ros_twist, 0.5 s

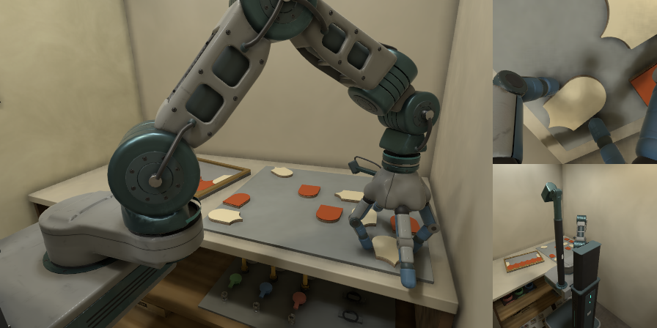R 341 -477 27, 0 0 -100, 23 -97 0, 59, tips 0 -39 157, 124 0 138, 0 39 157, -124 0 139. Base. Camera -218 -453 379, 84 43 -33, 43 -90 -5

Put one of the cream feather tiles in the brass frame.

twist: {linear: {x: 0.000, y: 0.000, z: -0.006}, angular: {x: 0.00, y: 0.00, z: 0.00}}
gripper: {position: 0.042}
thumb: {thumb_x: 0.000, thumb_y: 0.009, thumb_z: 0.001}
index: {index_x: 0.000, index_y: 0.000, index_z: 0.000}
middle: {middle_x: 0.000, middle_y: -0.008, middle_z: 0.002}
ring: {ring_x: 0.000, ring_y: 0.000, ring_z: 0.000}
cmd_vel: {linear: {x: 0.000, y: 0.000}, angular: {z: 0.000}}
